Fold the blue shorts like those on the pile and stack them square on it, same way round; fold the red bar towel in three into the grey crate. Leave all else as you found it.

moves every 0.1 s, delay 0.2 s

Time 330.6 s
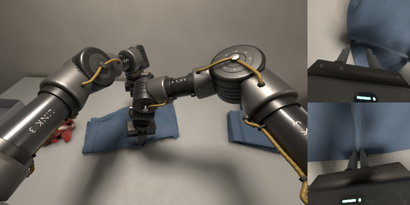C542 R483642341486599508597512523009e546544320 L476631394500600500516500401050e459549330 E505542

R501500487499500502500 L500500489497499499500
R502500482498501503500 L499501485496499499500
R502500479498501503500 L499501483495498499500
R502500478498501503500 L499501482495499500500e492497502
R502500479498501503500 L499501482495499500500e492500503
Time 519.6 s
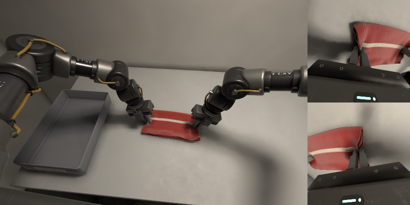C550 R548652340477597504596523485006e610554310 L494653347534594496593465486008e417558336 E508550

R498489500499500501500 L501487500500500501500
R498482499500500502500 L502480500
R499476500500499503500 L504474500500500501500
R500474501 L504473500
R501474504499498502500 L505473500500498501500
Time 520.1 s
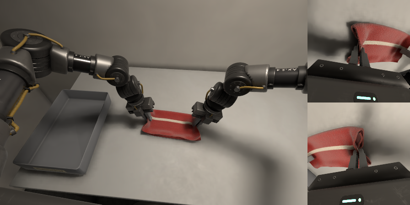C550 R547646339475597503596525485005e611550309 L495646346533594496593466486007e418553336 E508550

R502474507500496501500 L504474500500496501500
R504474510500495501500 L505474500500495501500
R506475511500494501500 L505475500500494502500
R507476513500493501500 L507476500500493502500e507481500
R507477514500492500500 L507478500500492502500e508482500
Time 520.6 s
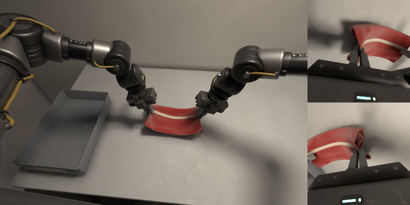C550 R549634342473596501596527491005e613543308 L497634347532595498594468491007e418546336 E508550

R506479515500492500500 L507479501500492501500e508483499
R506481516500491500500 L507480501500492501500
R507481518500490500500 L508481501499490501500
R508481519500490500500 L510481501500489501500
R508483521500489500500 L511483501500489501500
